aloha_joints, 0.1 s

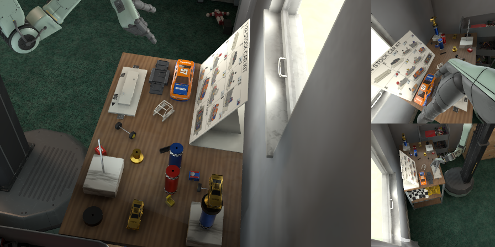R joints -51 3 118 -42 -100 134, 505 268 1013, 64 40 -66, 24 -91 -33, 81, tips 20 -13 147, 20 121 150, 8 53 96, -14 48 82. Torso joints 735. Camera 760 -844 1850, -5 63 -77, 98 18 9
[-0.888, 0.057, 2.061, -0.724, -1.744, 2.331, 0.70, 0.020, -0.013, 0.147, 0.020, 0.121, 0.150, 0.008, 0.053, 0.096, -0.014, 0.048, 0.082, 0.735]

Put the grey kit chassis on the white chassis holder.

[-0.888, 0.057, 2.061, -0.725, -1.744, 2.331, 0.70, 0.019, -0.013, 0.148, 0.019, 0.121, 0.150, 0.008, 0.053, 0.090, -0.014, 0.048, 0.081, 0.735]
